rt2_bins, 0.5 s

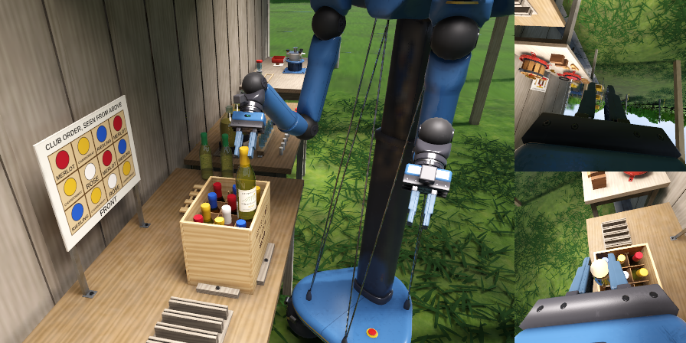R 545 -101 450, 54 44 -72, 62 -78 0, 29. L 444 391 433, 71 34 -62, -43 90 0, 20. Base. Camera 1138 699 922, -55 -69 -47, -77 63 -2

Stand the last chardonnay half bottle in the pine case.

0 129 129 83 128 128 128 209 128 128 128 128 128 128 201 128 128 128
